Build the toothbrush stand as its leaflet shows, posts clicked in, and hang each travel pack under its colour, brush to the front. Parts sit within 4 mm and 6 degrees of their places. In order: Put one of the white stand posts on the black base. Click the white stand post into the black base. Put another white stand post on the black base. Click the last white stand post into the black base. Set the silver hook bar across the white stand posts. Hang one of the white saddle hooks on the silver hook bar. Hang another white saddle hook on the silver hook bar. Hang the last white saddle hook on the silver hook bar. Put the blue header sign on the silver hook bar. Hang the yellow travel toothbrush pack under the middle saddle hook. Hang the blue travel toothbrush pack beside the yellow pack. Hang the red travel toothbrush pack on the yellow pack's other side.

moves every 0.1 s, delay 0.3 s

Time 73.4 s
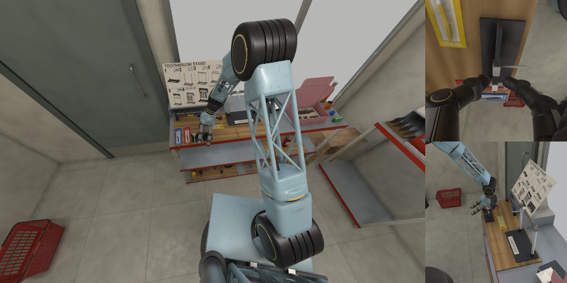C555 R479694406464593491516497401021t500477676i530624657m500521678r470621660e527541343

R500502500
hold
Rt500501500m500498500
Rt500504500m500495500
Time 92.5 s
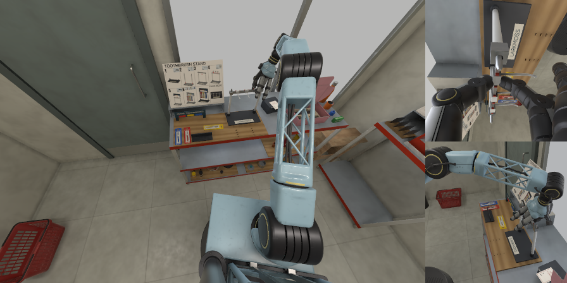C555 R573649465463592489518495402006t500484675i530598675m500514678r470602674e568565363

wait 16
Rt500511496m500483493r500504498
Rt500503499m500496499r500501499
Rt500499500m500501500r500499500
R500501499r500499501
Rr500496502
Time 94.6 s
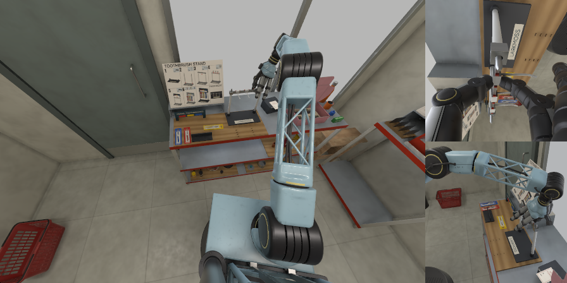C555 R573649465463592489518495402007t500484675i530598675m500514678r470602674e568565363

Rt500500499m500501500r500497502
Rt500497500i500505497m500504500r500503499
Rt500494500i500514492m500507500r500514491
Rt500493500i500515491m500506500r500517489
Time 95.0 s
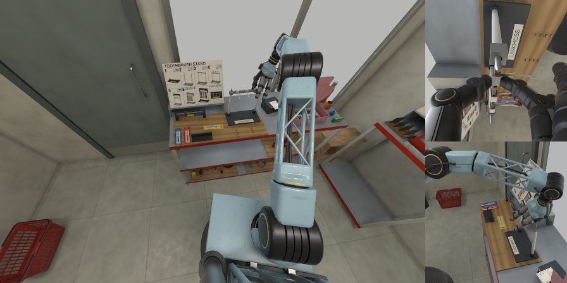C555 R573649465463592489518495402011t500482676i530598675m500515678r470600675e568565363

Rt500496500i500513491m500503500r500511493
Rt500499500i500507494r500513490
Ri500505496r500510491
R500496500r500505495
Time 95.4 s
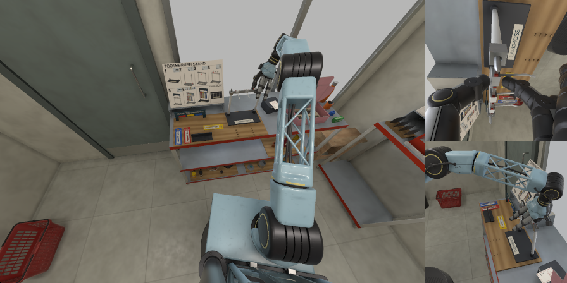C555 R573649465463592488518495402021t500477676i530610669m500521678r470609670e568564363

R500487500i500507494r500505496
R500479500i500505496
R500477500i500505496r500505496
R500481500r500505496
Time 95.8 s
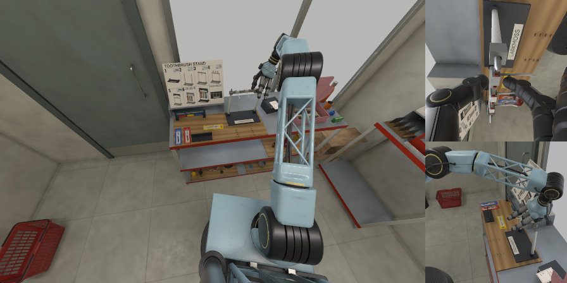C555 R573648465463592488518495402023t500476676i530615665m500522678r470618663e568564363

R500490500i500505496
Ri500505496
Ri500505496r500502498
Ri500504496
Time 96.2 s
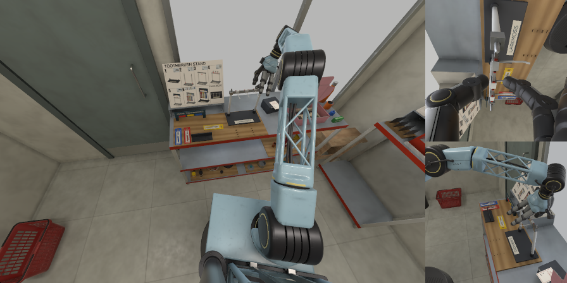C555 R573640465463592489518495402023t500476676i530618663m500522678r470622659e568562362

Rt500499501m500501501
Rt500487505i500496503m500513504r500496503
Rt500464507i500483512m500531505r500485511
Rt500446503i500473518m500550503r500475515
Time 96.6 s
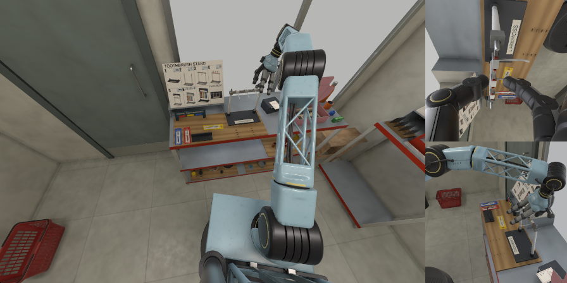C555 R573639465463592489518495402023t500476676i530623659m500522678r470623659e568563362

Rt500442495i500472516m500548498r500480511
Rt500460493m500536495
Rt500479494m500523495r500492503
Rt500491497r500495502
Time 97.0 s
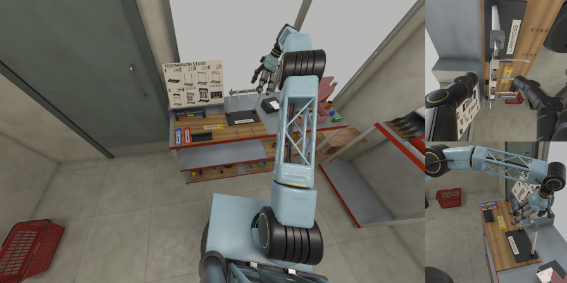C555 R573639465463592489518495402099t500438683i530604671m500560684r470602674e568563362

Rm500506498
R499497499501498500500t500500499i500497500m500498499r500496500
R494489498504494500500t500505499i500493500m500494499r500493500
R486482497507488499500t500509500i500491500m500491500r500491500
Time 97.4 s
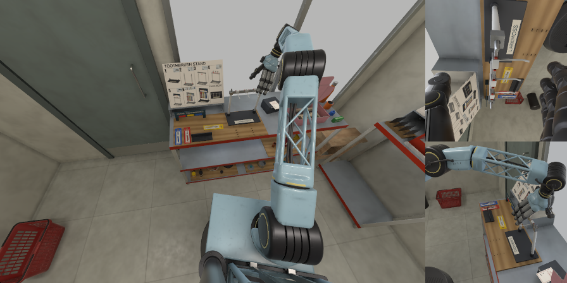C555 R573639465463592489518495402152t500409677i530591678m500589679r470592678e568563362

R472480495511479497500t500510499i500490500m500490500r500490500
R461483495514473496500t500510499i500490500m500490500r500490500
R454488494514470495500t500508500i500490500m500490500r500490500
R452493493514469495500t500507500i500490500m500490500r500490500
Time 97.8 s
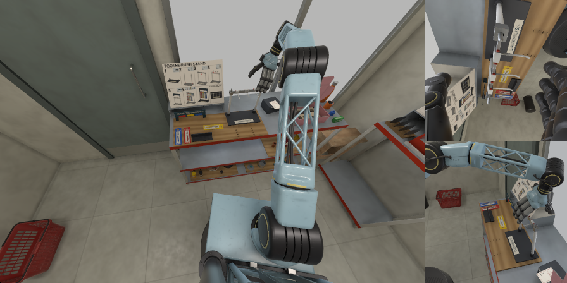C555 R570635465464593490527500404147t500413676i530584678m500584678r470584678e566558360

R451499494513469494500t500506500i500489500m500489500r500489500
R451501494512469494500t500507500i500489500m500489500r500489500
R450505495512469494500t500507500i500488500m500489500r500489500
R451508495511469494500t500508500i500488500m500489500r500489500
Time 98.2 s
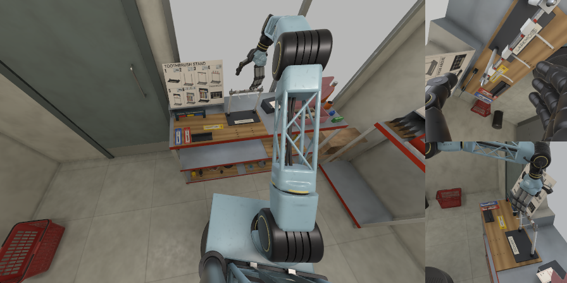C555 R552630462473596497566516427124t500423676i530571678m500571678r470571678e556546351

R452510495510469494500t500509500i500488500m500488500r500488500
R452512495510469493500t500510500i500489500m500488500r500488500
R453515495510469493500t500510499i500489500m500488500r500488500e485495493
R453517495509468493500t500510499i500488500m500489500r500488500
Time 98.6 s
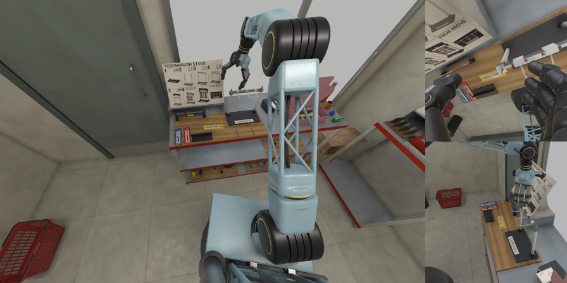C555 R530632460482598503594518470103t500431676i530557678m500558678r470558678e545539345

R456519496509468493500t500510500i500488500m500489500r500488500
R455521496509469493500t500510500i500488500m500488500r500488500
R456523495509469493500t500511500i500488500m500488500r500488500
R457525495508469492500t500512500i500488500m500488500r500488500
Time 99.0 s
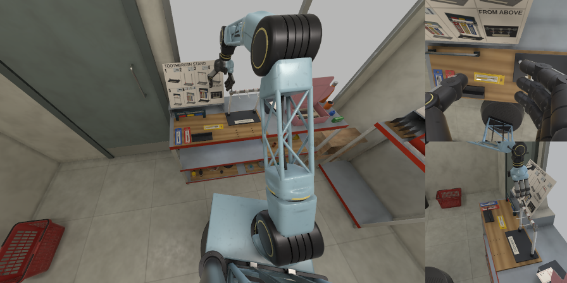C555 R510639458489599511598508520079t500442676i530544678m500544678r470544678e538538342

R459527495508469492500t500512500i500489500m500488500r500489500
R459528494508469492500t500512500i500495500m500494500r500495500
R461529494508470492500t500512500i500495500m500495500r500495500
R462531494508470491500t500512500
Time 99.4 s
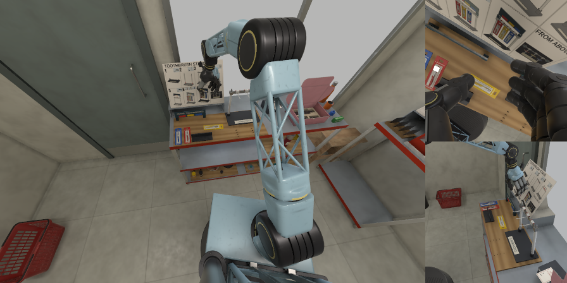C555 R488650456494598520573491568050t500455676i530528678m500528678r470528678e529540342

R463535494508470491500t500512500i500498500
R466535494507471491500t500503499i500498499m500498499r500498499
R471535494507473491500t500501500i500500499m500500499r500500499
R476533495506477492500t500502500i500501500r500501500
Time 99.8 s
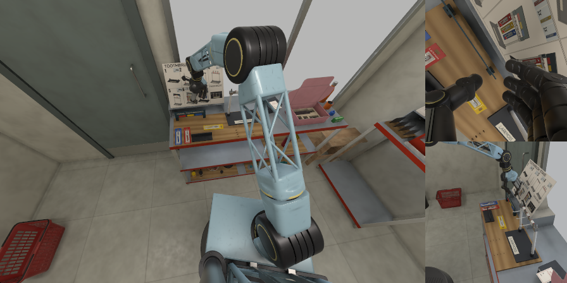C555 R471664454495596528531474591030t500468676i530522678m500522678r470522678e520545344

R485527497504484495500t500502500i500499500m500499500r500499500
R493518499503490497500t500508497i500496499m500496499r500496499
R499509499t500513495i500493498m500493498r500493498
Rt500501501i500501501m500501501r500501501
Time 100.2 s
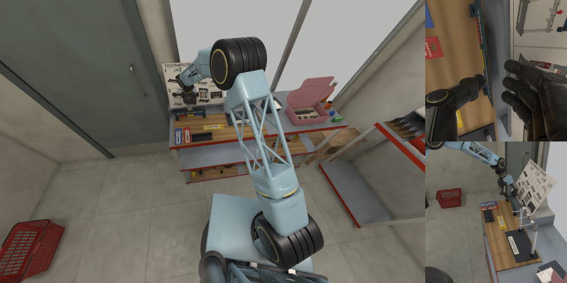C555 R459677452495594534495465594026t500472676i530521678m500521677r470521678e515550346

Rt500498501i500502501m500502501r500502501
Rt500496503i500504502m500505502r500504502
Ri500502500r500502500
Rm500502500
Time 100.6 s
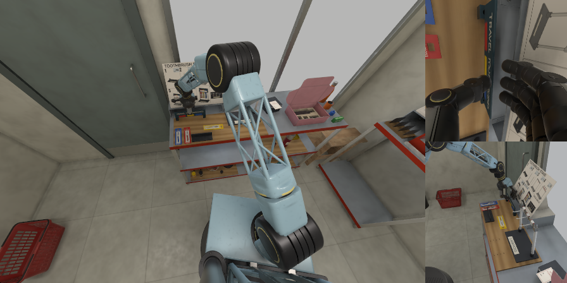C555 R457682452494593536485463592013t500481673i530517677m500517677r470517677e513552347

R500504500i500501500r500501500
R499511500
R498514500
R499513500
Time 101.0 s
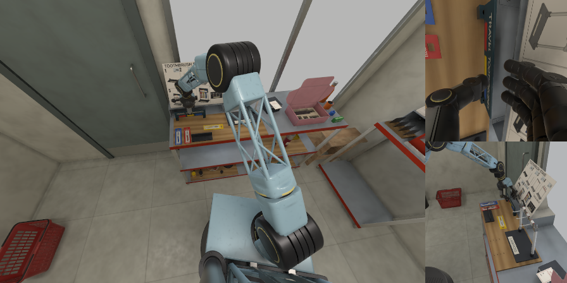C555 R457682452494593536486463592022t500476676i530521678m500521678r470521678e513552347

R500512500
R500512500
R500508500500499500500
hold
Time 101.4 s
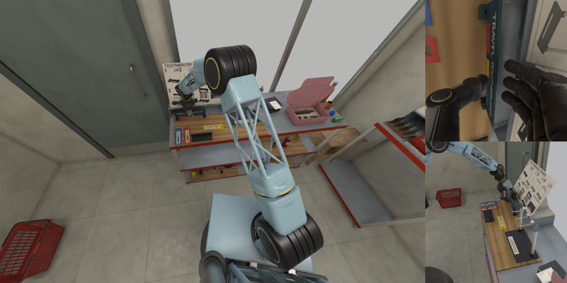C555 R457688452494593536486463592022t500476676i530521678m500522678r470521678e511554348

R501500500
Rt500501500i500499500r500499500
Rt500505500i500496500m500496500r500496500
Ri500495500r500495500
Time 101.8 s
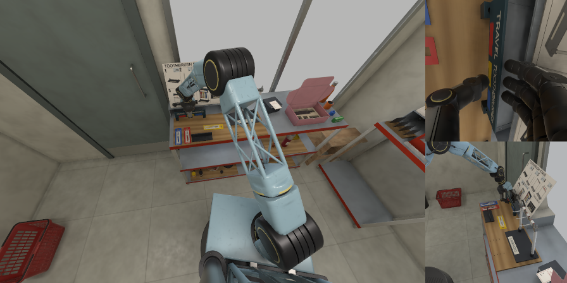C555 R457691452494593536485463592022t500476676i530521678m500522678r470521678e510556349

Rt500505500i500495500m500496500r500495500
Rt500505500i500495500m500495500r500495500
Rt500505500i500495500r500495500
Rt500505500i500495500m500495500r500495500
Rt500505500i500495500m500495500r500495500
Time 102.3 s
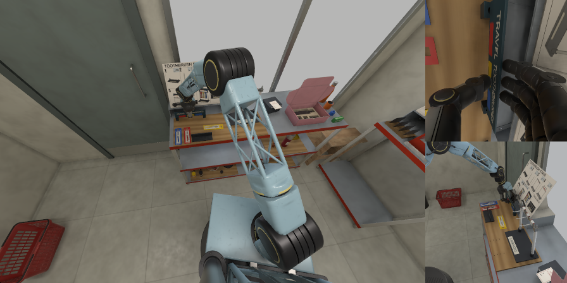C555 R457691452494593536485463592014t500481676i530517678m500518678r470517678e510556349

Rt500505500i500495500m500495500r500495500
Rt500500499i500499500m500495500r500499500
Rt500503499i500498499m500499500r500498499
Rt500512495i500493497m500495498r500494497
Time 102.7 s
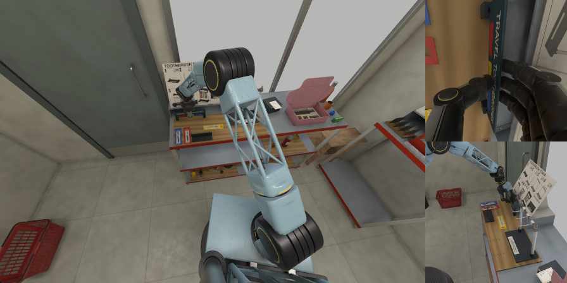C555 R457691452494593536485463592003t500486676i530512679m500512678r470512679e510556349

Rt500521490i500489495m500492495r500489495
Rt500524487i500487494m500489494r500487494
Rt500523488m500489495
hold
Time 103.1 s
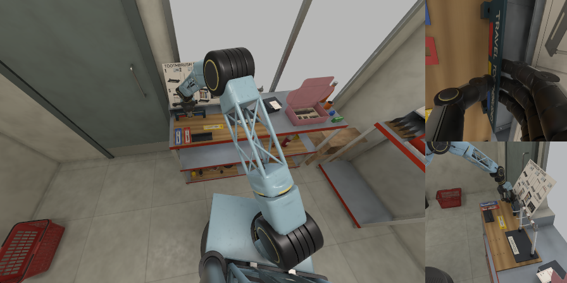C555 R457691452494593536485463592000t500487676i530511678m500511678r470510678e510556349

hold
hold
R501488499
R503474499499501500500
R510462497499502499500e515480491
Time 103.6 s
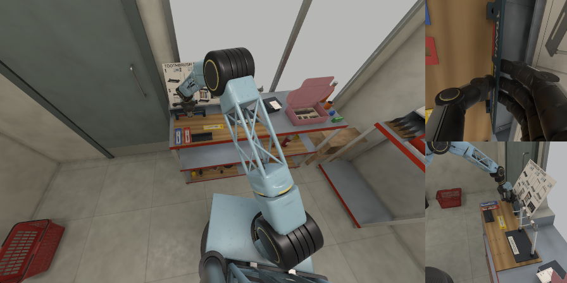C555 R457691452494593536485463592000t500488675i530510678m500510677r470510677e510556349

R518458494498502498500
R525457492497503498500
R529458490497503498500
R533460491496503497500
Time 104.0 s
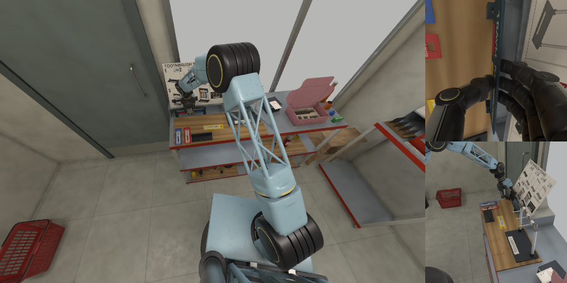C555 R458681451495593536486464592000t500488675i530510678m500510677r470510677e514551347

R535460492496504497500
R537462493496504497500
R538463493496503498500
R540465495496503498500
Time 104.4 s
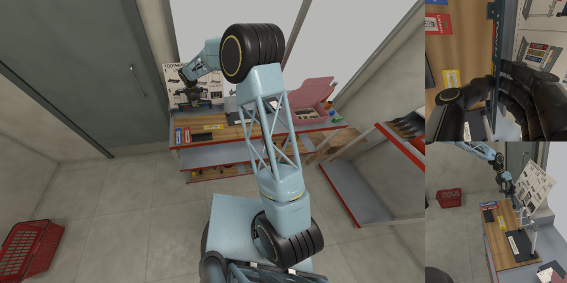C555 R471663448500595532489468594000t500488675i530510677m500510677r470510677e522539340

R542467497496503498500
R543470499496502498500
R545472502
R547475505497501499500
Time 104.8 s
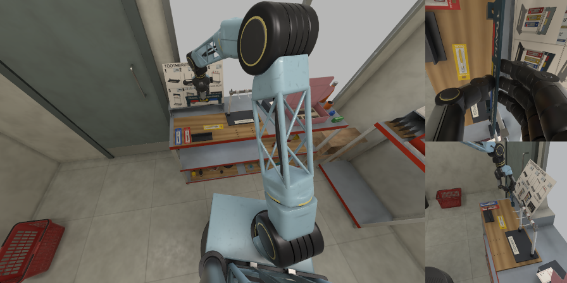C555 R487647445504596528493472596000t500488675i530510677m500510677r470509677e532531333

R548476508497500500500
R548480511
R549482512498499501500
R548484514498498502500
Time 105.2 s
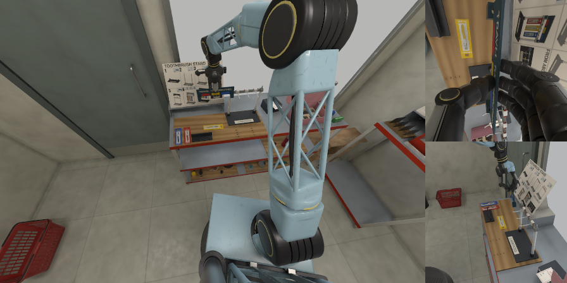C555 R509633446506597523494477597000t500488675i530510677m500510677r470509677e543525328

R549485517499497502500
R549488518500496502500
R548490518499496502500
R547493518499496502500
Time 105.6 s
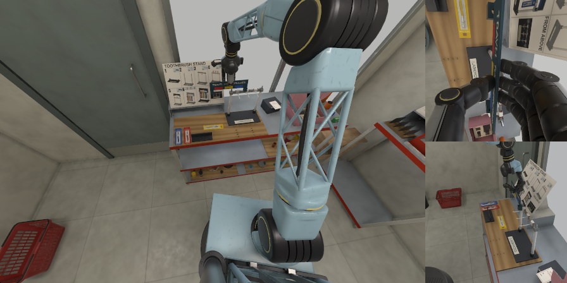C555 R530626452503598521492479598000t500488675i530510677m500510677r470509677e554525329

R544497518500496502500
R533503513500497502500
R520507507
R508506503
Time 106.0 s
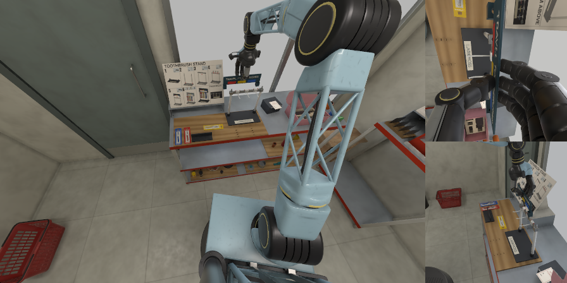C555 R551622459499598520487480597000t500488675i530510677m500510677r470509677e564530334

hold
hold
hold
R500500500
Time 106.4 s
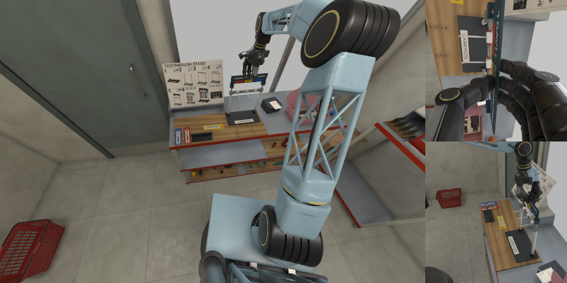C555 R558624462497598520485480597000t500488675i530510677m500510677r470509677e567532336

R500502501499500500500
R501504501
R501506502499500499500e504504505
R501505501e504504504
R500504500e501502502
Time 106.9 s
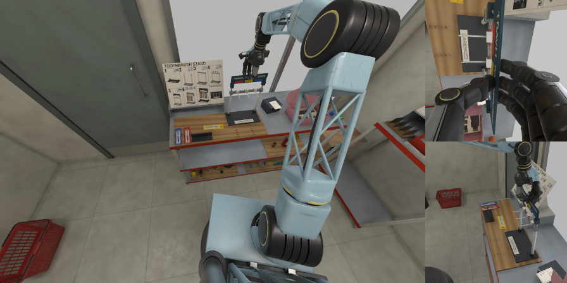C555 R558624463497598519485480597000t500488675i530510677m500510677r470509677e567532337

R499503500e500501501
R499503500e500501501
R500505500e500501501
R500505499e500500501
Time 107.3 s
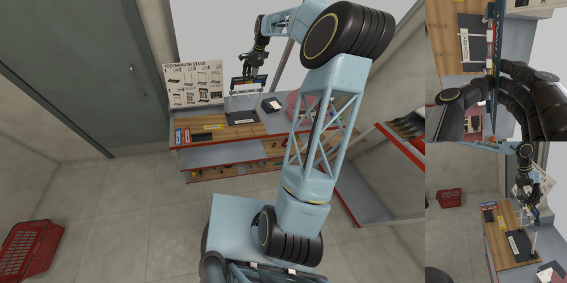C555 R559627463498598518485482597000t500488675i530510677m500510677r470509677e568533338

R500505498e500500501
R501505499e500500501
R501505500
R500504500
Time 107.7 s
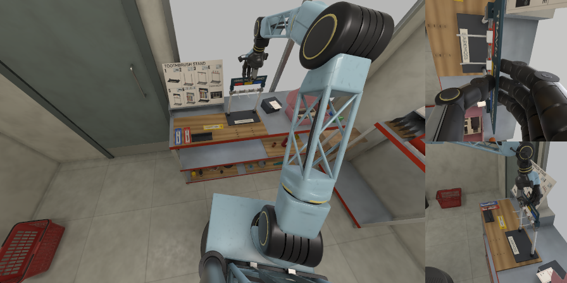C555 R559629463498598518485482597000t500488675i530510677m500510677r470509677e568534338

R500504499
hold
R500501500
hold
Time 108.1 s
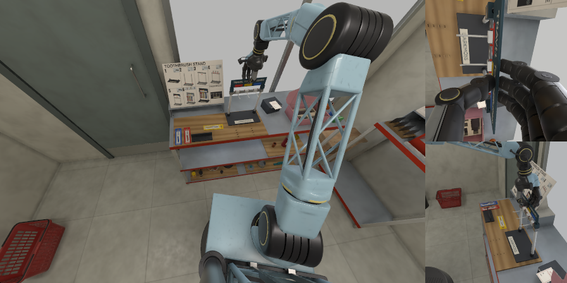C555 R559631463498598518485481597000t500488675i530510677m500510677r470509677e568534338

hold
Rt500522489i500489496m500490496r500489496
Rt500511495i500495498m500495498r500495498
Rt500499500i500499500m500500501r500499500
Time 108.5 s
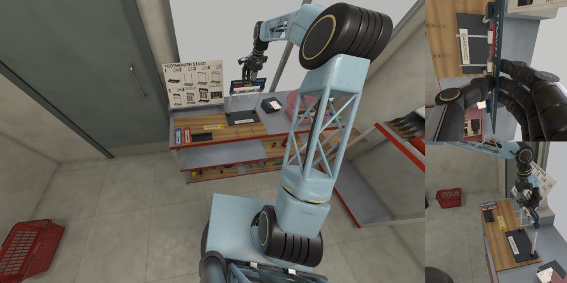C555 R559632463498598519485481597000t500487676i530510678m500510677r470510678e568534339

Ri500501500m500501500r500501500
hold
Rt500500499i500501499m500501499r500501499
Rt500499500i500501500m500502500r500502500
Rt500495500i500506500m500506500r500506500
Rt500491500i500509500m500508500r500508500
Rt500493500i500507500m500506500
Rt500496500
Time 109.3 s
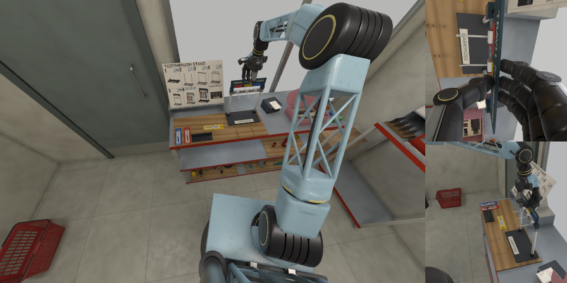C555 R559632463498598519485481597003t500486676i530512677m500512677r470512678e568534339

hold
hold
R500492500
R500480500t500499500i500501500m500501500
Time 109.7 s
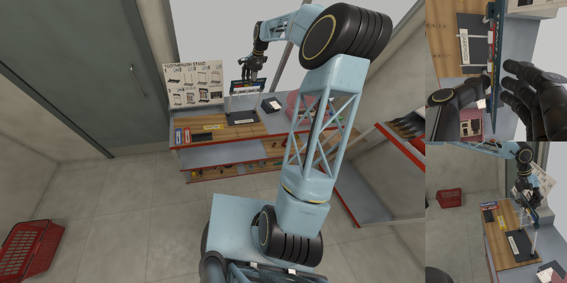C555 R559632463498598519485481597017t500478676i530519678m500519677r470519678e568534339

R498471496499500500500t500495500i500504500m500505500r500504500
R495470491t500492500i500507500m500508500r500507500
R490480483498499500500
R483491474496499499500t500496500
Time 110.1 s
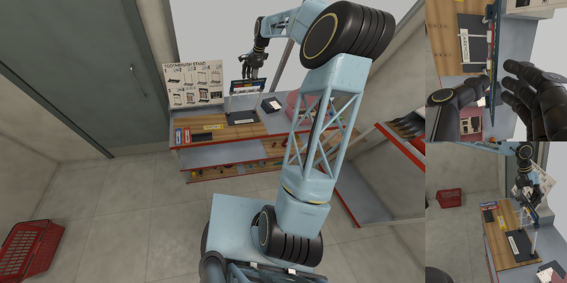C555 R559626463498598518485481597018t500478676i530520678m500520677r470520678e568533338

R476507469495499499500
R471520467495499499500
R470530469495499499500
R470535473496499499500
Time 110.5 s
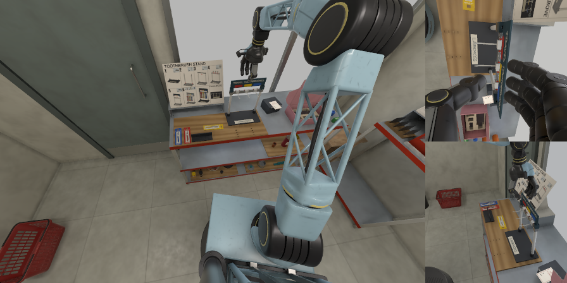C555 R553619454499599515484485598032t500471676i530526678m500527677r470526678e565528332

R471539478496500499500
R471540481497500499500
R470542483497500499500
R471544485
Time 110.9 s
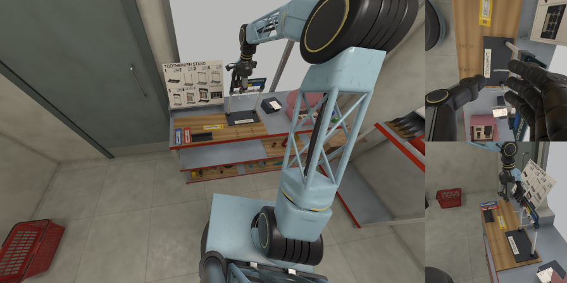C555 R540633441500600509482492598033t500471676i530527678m500527677r470527678e560525328

R471545489498501500500
R472544490498501500500
R471545492498501500500
R470545493499501501500
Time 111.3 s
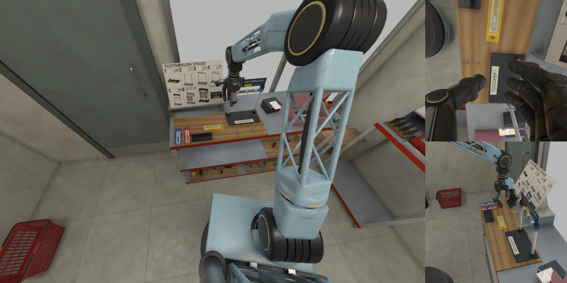C555 R525655433501600504483496598033t500471676i530527678m500527677r470527678e553529334

R469544495499502501500
R470544497499503500500
R470543498500503500500
R471541499500502501500
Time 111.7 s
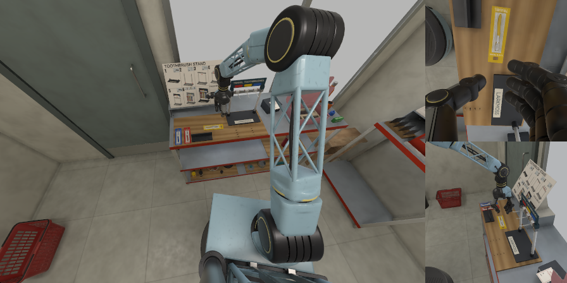C555 R514672430501600502485499599033t500471676i530527678m500527677r470527678e548535340

R478534499500502501500
R488526500500502501500e495516512
R495515500
R500505500
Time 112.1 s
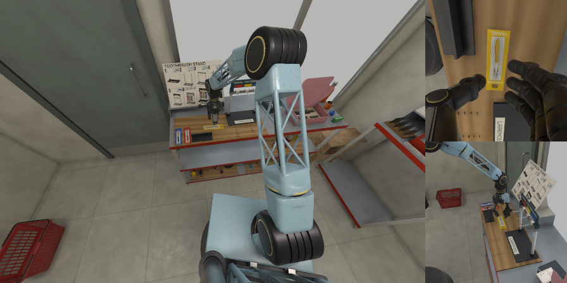C555 R501691430501600500489500599033t500471676i530527678m500527677r470527678e539545349

hold
hold
R500501500
R500507499
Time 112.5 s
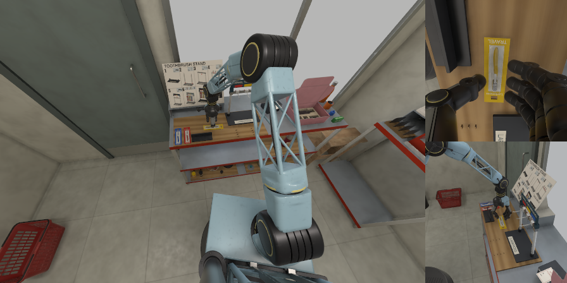C555 R499696430500600500490500599033t500471676i530527678m500527677r470527678e537550353

R499514498
R499516499
R500514500t500502500i500499500r500499500
R501509500t500501500i500501500r500501500
